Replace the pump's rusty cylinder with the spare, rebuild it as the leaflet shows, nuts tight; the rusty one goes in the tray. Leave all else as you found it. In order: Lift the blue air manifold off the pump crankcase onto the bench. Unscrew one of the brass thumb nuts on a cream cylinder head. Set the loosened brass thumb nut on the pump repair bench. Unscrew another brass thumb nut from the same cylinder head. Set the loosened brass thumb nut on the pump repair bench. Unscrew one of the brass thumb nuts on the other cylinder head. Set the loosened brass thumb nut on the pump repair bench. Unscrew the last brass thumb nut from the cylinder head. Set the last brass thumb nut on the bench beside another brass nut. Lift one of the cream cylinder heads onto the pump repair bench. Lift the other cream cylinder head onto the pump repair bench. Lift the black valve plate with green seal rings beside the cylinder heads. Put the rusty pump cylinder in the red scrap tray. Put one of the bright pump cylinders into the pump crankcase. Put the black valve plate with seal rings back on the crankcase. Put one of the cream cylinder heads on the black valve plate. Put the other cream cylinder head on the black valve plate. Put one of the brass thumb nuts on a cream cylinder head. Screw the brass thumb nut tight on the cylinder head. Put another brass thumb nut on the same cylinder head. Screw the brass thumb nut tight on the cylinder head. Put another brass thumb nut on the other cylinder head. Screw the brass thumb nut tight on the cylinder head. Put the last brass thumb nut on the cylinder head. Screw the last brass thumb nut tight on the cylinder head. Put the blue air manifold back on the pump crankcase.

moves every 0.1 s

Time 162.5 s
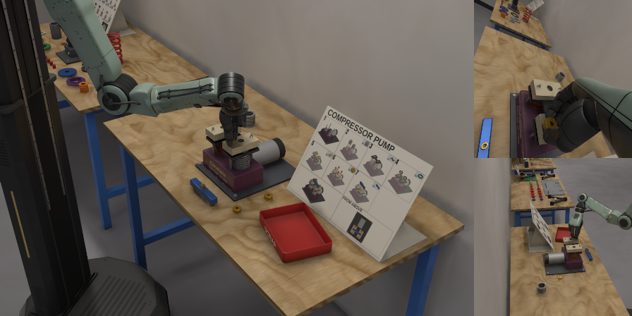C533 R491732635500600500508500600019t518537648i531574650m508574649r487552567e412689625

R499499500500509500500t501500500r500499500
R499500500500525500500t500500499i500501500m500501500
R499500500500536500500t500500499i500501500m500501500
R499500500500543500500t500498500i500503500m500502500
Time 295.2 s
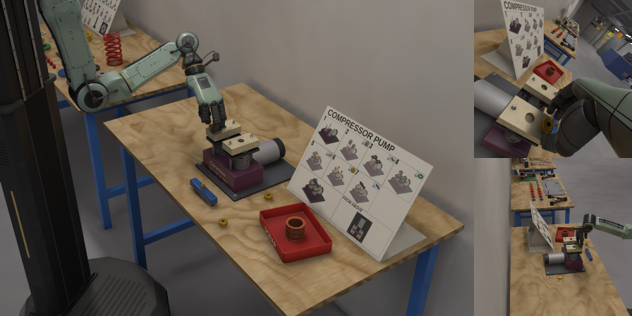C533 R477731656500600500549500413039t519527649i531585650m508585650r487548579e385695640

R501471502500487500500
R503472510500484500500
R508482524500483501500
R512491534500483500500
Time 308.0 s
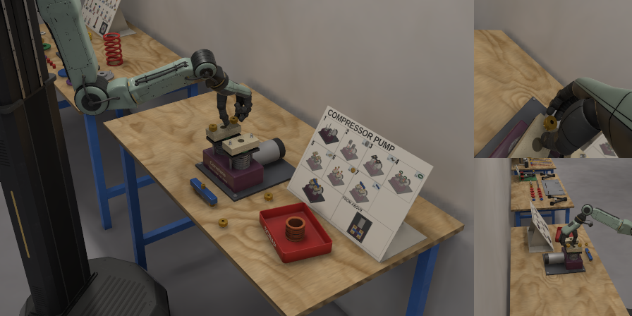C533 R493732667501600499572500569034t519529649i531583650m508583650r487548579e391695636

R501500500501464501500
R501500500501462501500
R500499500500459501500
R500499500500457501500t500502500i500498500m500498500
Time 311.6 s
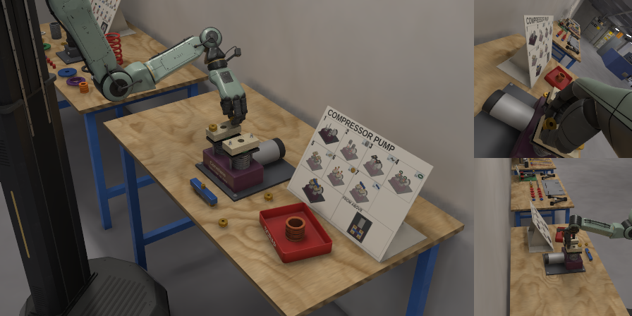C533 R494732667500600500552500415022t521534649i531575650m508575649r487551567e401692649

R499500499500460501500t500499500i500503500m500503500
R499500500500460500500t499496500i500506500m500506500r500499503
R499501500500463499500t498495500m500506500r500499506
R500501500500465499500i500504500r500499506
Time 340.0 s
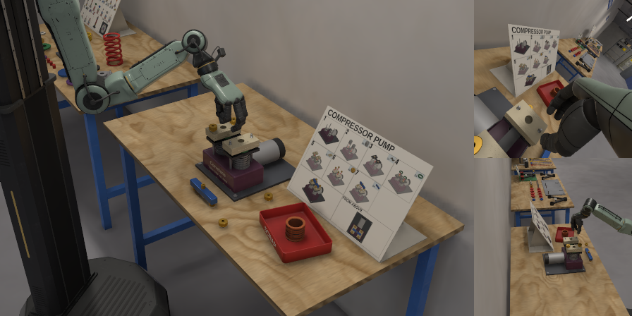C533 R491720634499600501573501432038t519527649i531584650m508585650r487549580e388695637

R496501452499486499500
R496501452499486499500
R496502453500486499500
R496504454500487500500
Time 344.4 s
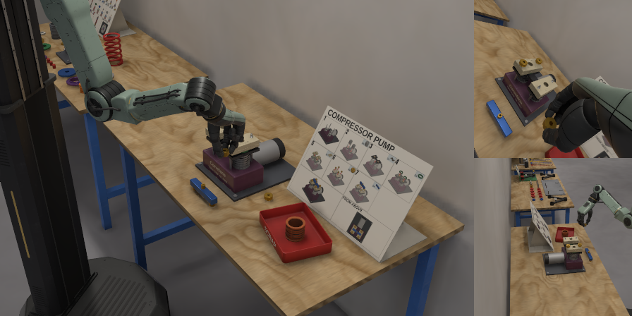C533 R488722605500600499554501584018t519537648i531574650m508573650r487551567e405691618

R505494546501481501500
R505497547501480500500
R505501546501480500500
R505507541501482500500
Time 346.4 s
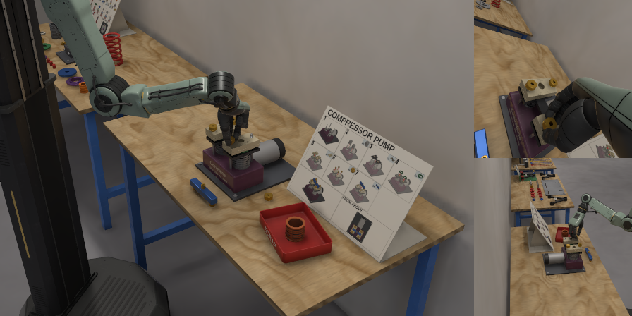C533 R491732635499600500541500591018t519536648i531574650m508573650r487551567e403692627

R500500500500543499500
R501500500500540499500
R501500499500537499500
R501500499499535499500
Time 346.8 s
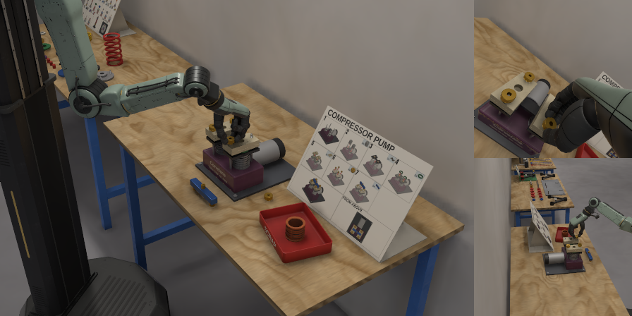C533 R491732635499600501586500551018t519536648i531573650m508573650r487551567e387695632

R501500499499533499500
R501500499499531499500
R501500499500530499500
R501500499500530500500
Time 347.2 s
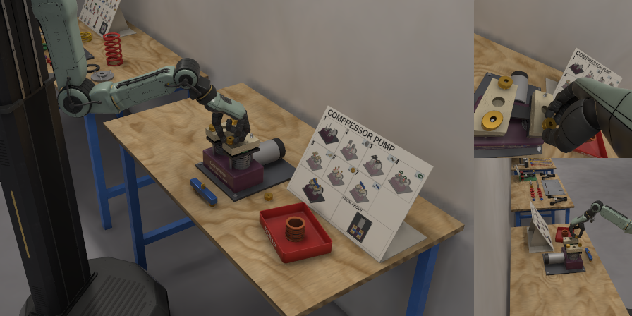C533 R491732635500600500600500505018t519536648i531573650m508572650r487551567e379696634

R501500499500530500500
R501500499499529500500
R501500499499530500500
R501500499500532500500
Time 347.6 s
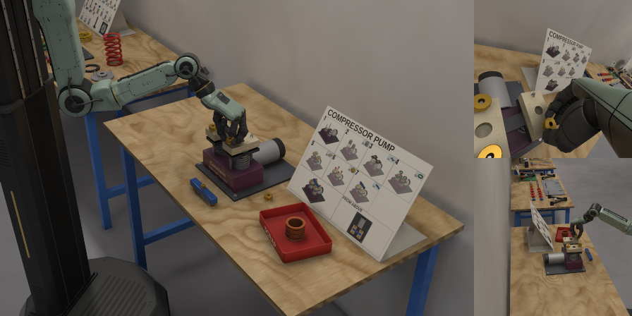C533 R491732635500600500592500460018t519536648i531573650m508572650r487551567e379696635

R500500498500532500500t503519495m500494498
R500501498500533501500
R501501499500536501500
R500500499500539501500
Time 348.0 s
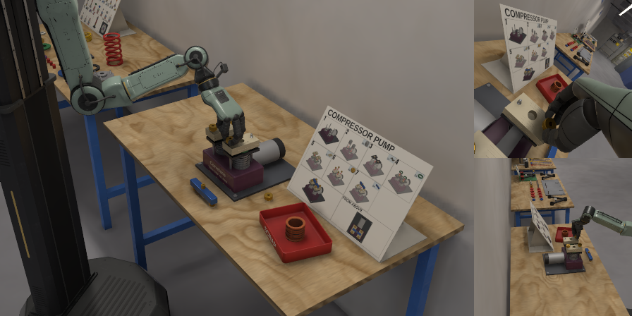C533 R491732635501600501560500420018t519535649i531573650m508572650r487551567e388695637

R500501498500538501500
R500501498500534502500
R500500499500524502500
R500500499499511502500
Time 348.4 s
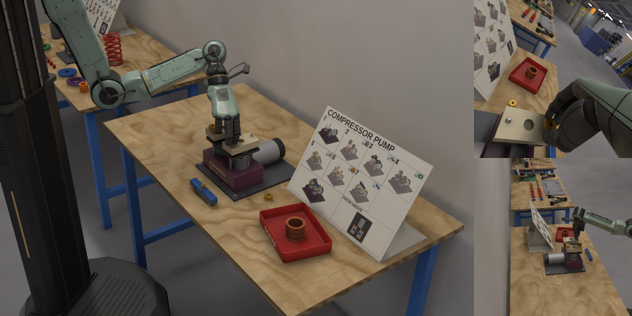C533 R491732635501600500516500401018t518535649i531572650m508572650r487551567e400693641

Rt504520494i499492497
hold
Rt504519494
R500501498501501501500t502509498i499496499m500497499
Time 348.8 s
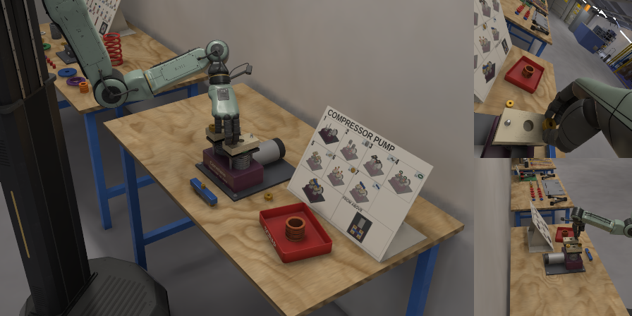C533 R491732635501600499513499401018t519535649i531572650m508572650r487551567e402692642

R500501498501502501500t500499500i499500500m500499500
R500500498500493501500i500501500m500501500
R500501499500479501500i500501500
R499501500501468500500t500501500i500502500m500502500
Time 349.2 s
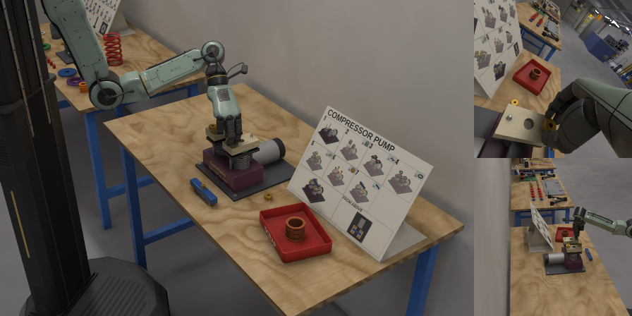C533 R492732634500600500532500405022t519532649i531573650m508573650r487551567e398693641

R498501500501462500500t499500500i500502500m500502500
R498501500500461500500t499496500i500506500m500507500r500499501
R499501500500463500500t500494499i500508500m500510500r500498506
R500501500500464500500t501496499m500508500r500497508
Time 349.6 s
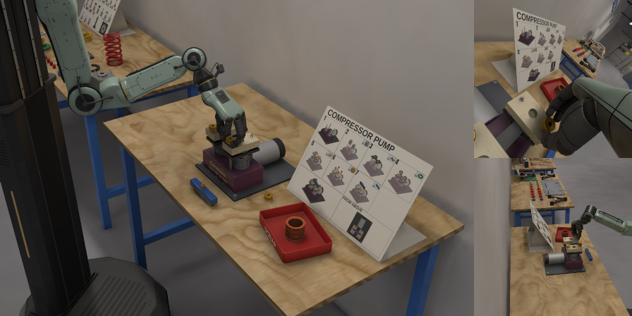C533 R491732634499600500578500437034t518528649i531580650m508581650r487550571e384696636

R500501500500466500500t501500500r500498509
R499500500501468499500t501502500r500499506
R499500500501469499500r500500504
R499501500501470500500
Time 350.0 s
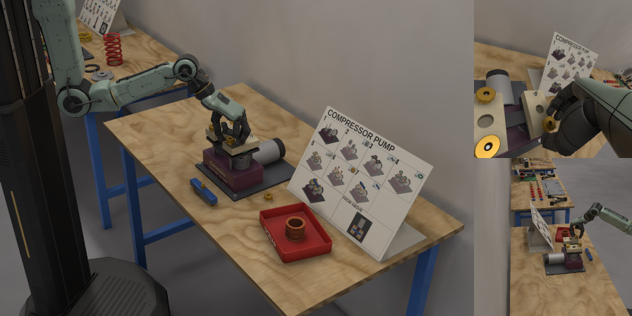C533 R491732634500600499598500481035t519529649i531582650m508583650r487548579e378696635

R500500500501470500500
R500500500500471500500r500500501
R500500500500471500500
R500500501501469500500
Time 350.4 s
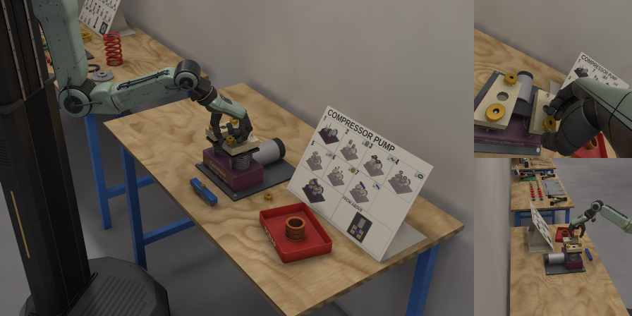C533 R491732635500600499597500526035t519529648i531582650m508583650r487548580e380696634

R500500500501468500500
R500500500501467500500
R500500500500465501500
R500500500500462501500
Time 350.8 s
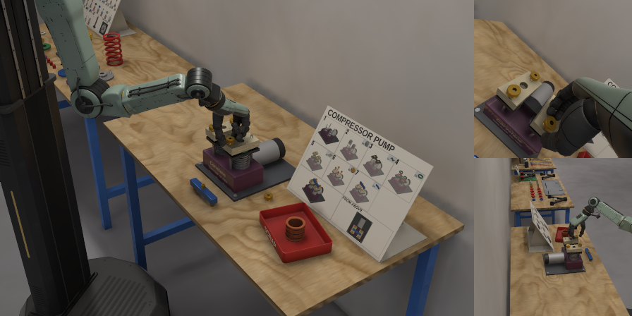C533 R491732635501600499570500571035t519529648i531582650m508583650r487548580e390695631

R500500500501459501500
R500500500500457501500t500501500i500499500m500498500
R500499500500460501500t500504500i500495500m500495500
R500499500500467502500t500508500i500492500m500491500
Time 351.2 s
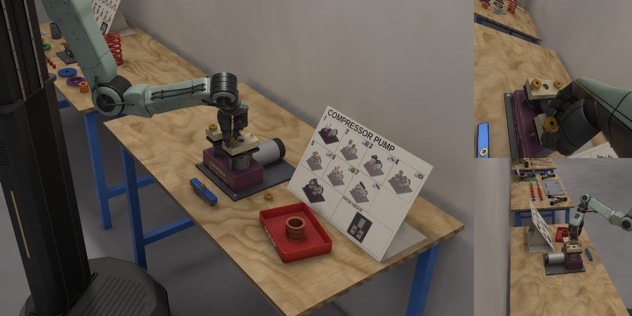C533 R491732635501600500517500599030t520531648i531580650m508580650r487548580e407691626

R500499500500479502500t500510500i500495500m500494500
R499500501500492501500t500504500i500495500m500494500
R499500500500509501500t500500499i500498500m500498499
R499500500500525501500t501507498i499495499m500495498r500500498
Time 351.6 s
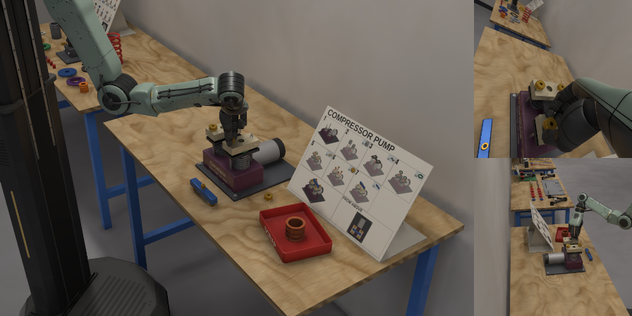C533 R491732635500600500515500599022t519535648i531576650m508576651r487548580e411689625

R499500499500537500500t502515495i499493497m499492496r500500496
R499500499500543500500t502518495i498492497m499490496
R499500500500543500500t502517495i499491497m499489496r500500496
R500500500500541499500r500500497
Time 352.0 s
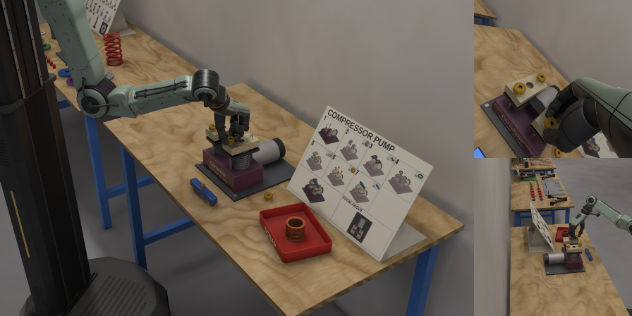C533 R491732635499600500570501572019t519537648i531575650m508576650r487548575e395694629

R500500499499538499500m500489496r500500497
R500499499499536499500r500501497
R500500500500534499500
R500500499500532499500r500501497
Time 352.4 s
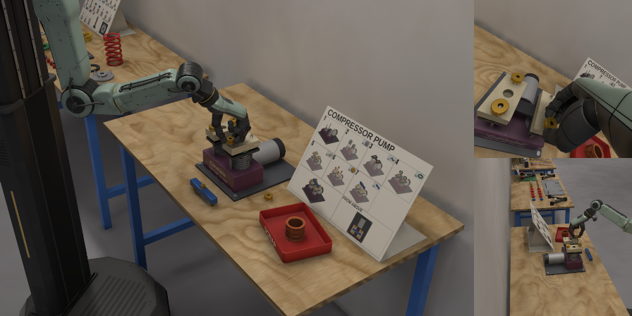C533 R491732635500600500597500526018t520537648i532574650m508575650r487549572e382696633

R500499499499530499500
R500499499499529499500r500501497
R500500499500529500500
R500499499500529500500
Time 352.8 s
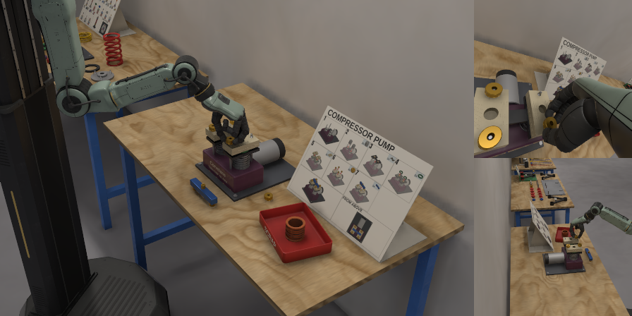C533 R491732635500600500598500481018t520537648i532574650m508575650r487550568e377696634

R500499499500529500500r500502499
R500500499499529500500
R500500499499531500500
R500500499500533500500
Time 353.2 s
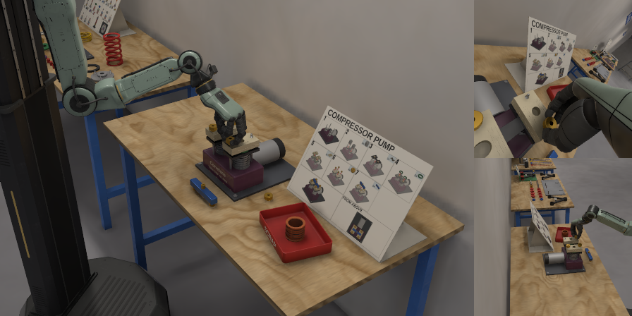C533 R491732635501600500579500439018t520537648i532574650m508574650r487552568e381696635

R500500499500534500500
R500500498500537501500
R500500498500539501500
R499500499500537501500
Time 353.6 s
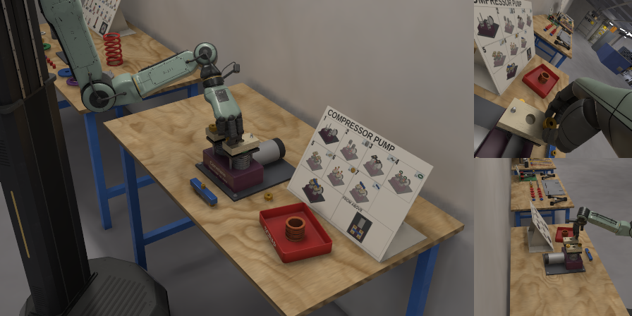C533 R491732635501600500535500406018t520536648i532573649m508574650r487552568e393694639

R499499499500531501500t500513497i498495499m500495498
R499499498500519502500t500504499i500498499m500498499
R499499498500505502500t500499500i500501500m500501500
R499500499500487501500
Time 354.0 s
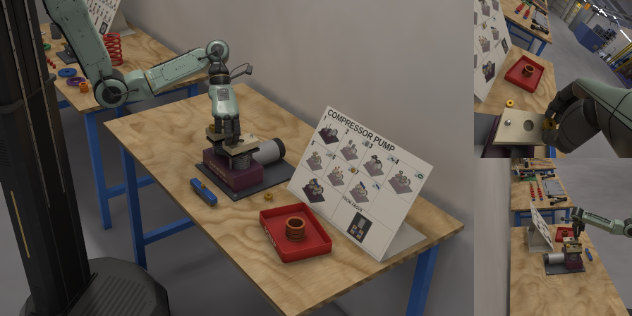C533 R491732635500600500515500401021t520534649i532574649m508574650r487552568e402692642

R499500499500473501500t501500500i500502500m500501500
R499501499500464500500m500502500
R499501500500460500500t499498499i500504500m500504500
R499501500500461500500t498496499i500506500m500507500r500498504
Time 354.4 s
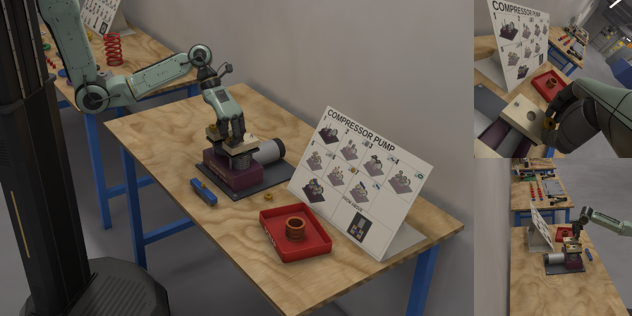C533 R491732635500600499564500423026t521533648i532577649m508577650r487552568e389695638

R499500500501463500500t499495500i499506500m500506500r500499506
R499500500501465500500t499497500m500504500r500499506
R500500500500467499500t500500501r500499506
R500500500501468499500r500498505
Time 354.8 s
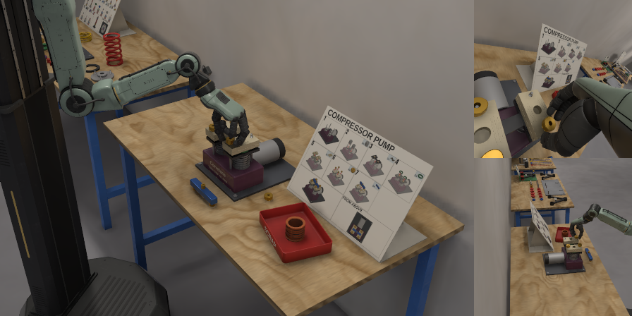C533 R491732635500600499593500464034t520529649i531582649m508582650r487550575e379696635

R500500500501469500500r500498505
R500500500501470499500
R500500500501471499500
R500500500500471500500
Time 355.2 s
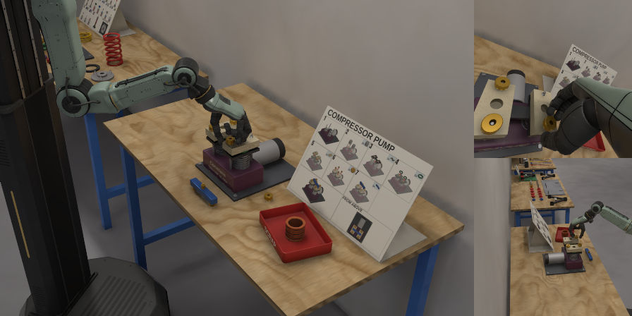C533 R491732635500600500600500509034t520530649i531582649m508582650r487548579e378696634

R500500500500470500500
R500500500501469500500
R501500500501468500500
R500500500500465500500
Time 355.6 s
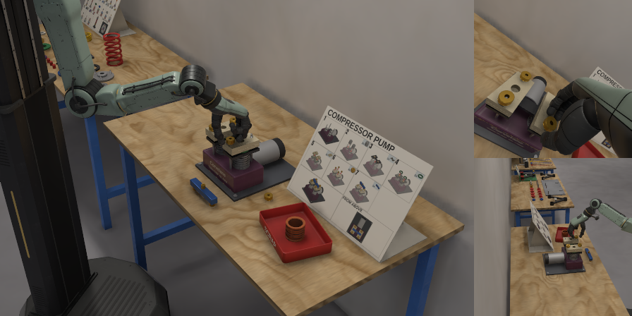C533 R491732635501600499584500554034t520530649i531582649m508582650r487548579e385696633

R500500500500463500500
R500500500501460501500
R501500500501458501500
R501499499500459501500t500504500i500498501m500497500
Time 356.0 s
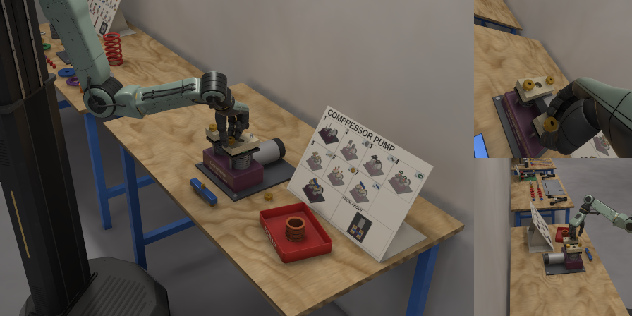C533 R491732635501600500537500593034t520530649i531582649m508582650r487548579e401693628

R500499500500463501500t500506500i500495501m500493500
R500499501500472501500i500492500m500490500
R500499500500485502500t500505500m500495500
R499500500500494501500t500505500i500494500m500500499
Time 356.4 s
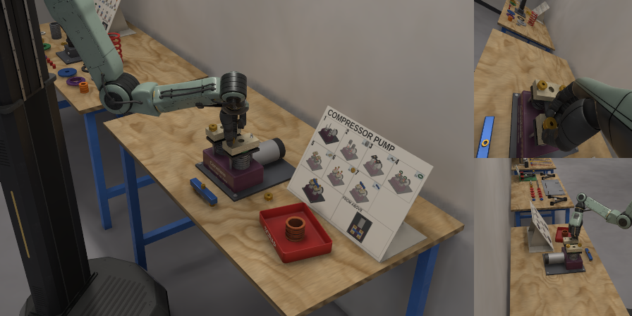C533 R491732635500600500503500600022t520535649i531576650m508576650r487548579e413689625

R499500500t500504499i500498500m500498499
Rt500511497i499496499m500494498r500500498
Rt501516495i499493497m500490497r500500496
Rt501513496i499494498m500492497
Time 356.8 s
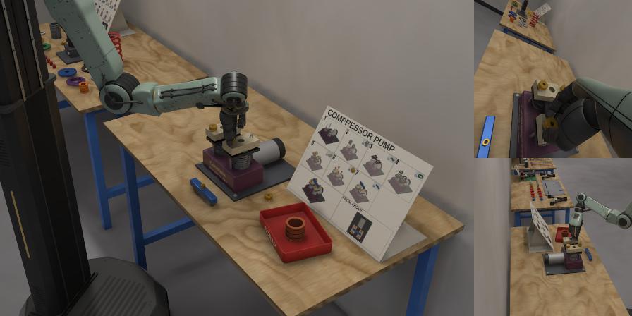C533 R491732635501600500502500600019t519537649i531574650m508575650r487549577e413689625

R500500500500506501500t502514496i499493498m499491497r500500496
R499500500500519500500t502515496m499491497r500500497
R499500500500532500500r500500497
R499500500500540500500i499493498m500491497r500501497
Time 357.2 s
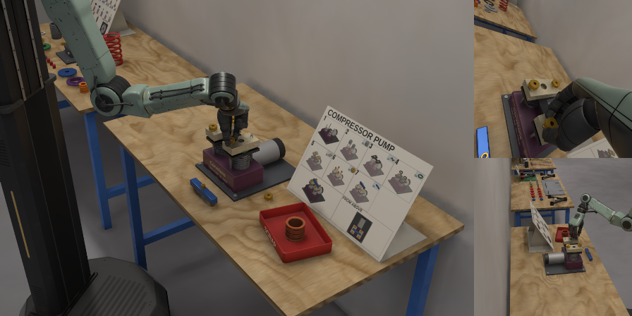C533 R491732635499600500536500593018t520537649i531574650m508575650r487549573e406691626

R499500500500543500500t501517495i499492498m500490497r500501497
R500500500500542499500t501519494i498491497m500489496r500501497
R500500500499540499500r500501497
R499500499499537499500
